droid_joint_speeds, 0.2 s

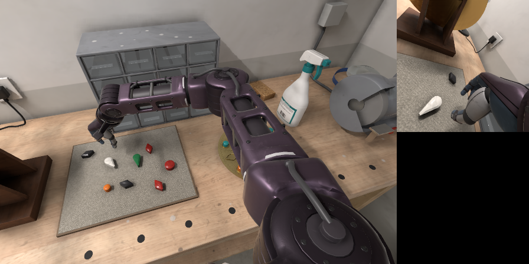R joints 84 40 -94 88 68 -51 30, 593 -122 942, -4 -3 -100, 91 42 -5, 22, tips 12 16 105, 13 63 106, 5 37 62, -8 34 55, -18 33 50. Torso joints 684. Base. Head -43 46. Camera 110 -57 1406, 51 -47 -72, -68 -73 0

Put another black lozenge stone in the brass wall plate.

[-0.13, -0.66, -0.02, -0.71, -0.21, 0.16, 0.23, 0.73, 0.000, 0.000, 0.000, 0.000, 0.000, 0.000, 0.000, 0.000, 0.000, 0.000, 0.000, 0.000, 0.000, 0.000, 0.000, 0.024, 0.000, 0.000, 0.00, 0.00, 0.00]
